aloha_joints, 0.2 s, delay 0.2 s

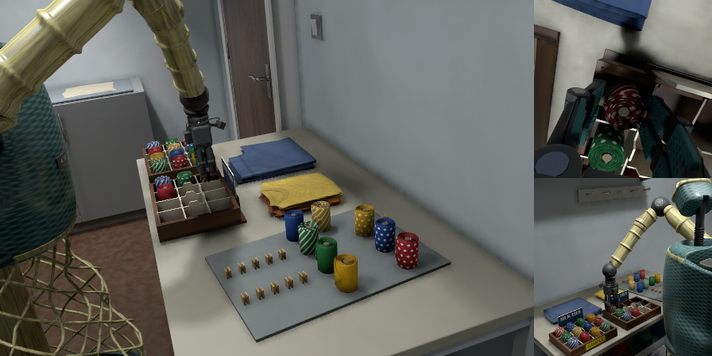R joints 128 -12 52 107 127 42 73, 514 253 83, 0 0 -100, 27 -96 1, 54. Torso joints 636. Base. Camera 721 -1089 630, -1 91 -41, 100 -3 -9
[2.241, -0.217, 0.902, 1.873, 2.215, 0.736, 1.281, 0.48, 0.636, 0.000, 0.000, 0.000]

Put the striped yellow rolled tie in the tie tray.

[2.272, -0.158, 0.943, 1.878, 2.242, 0.801, 1.245, 0.48, 0.636, 0.000, 0.000, 0.000]
